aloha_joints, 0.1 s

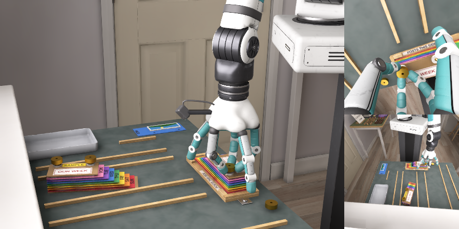R joints -53 35 126 0 20 -166, 303 329 827, 0 0 -100, -78 -63 0, 19, tips 0 -16 145, 89 -29 145, 12 15 146, -10 13 145, -89 -29 145. Torso joints 711. Base. Camera 386 1228 1264, 4 -94 -34, -100 -4 0
[-0.932, 0.604, 2.192, 0.005, 0.343, -2.893, 0.12, 0.000, -0.016, 0.145, 0.089, -0.029, 0.145, 0.012, 0.015, 0.146, -0.010, 0.013, 0.145, -0.089, -0.029, 0.145, 0.711, 0.000, 0.000, 0.000]

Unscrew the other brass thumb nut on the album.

[-0.933, 0.604, 2.192, 0.005, 0.345, -2.918, 0.12, 0.000, -0.017, 0.145, 0.089, -0.029, 0.145, 0.013, 0.015, 0.146, -0.009, 0.014, 0.145, -0.090, -0.029, 0.145, 0.711, 0.000, 0.000, 0.000]
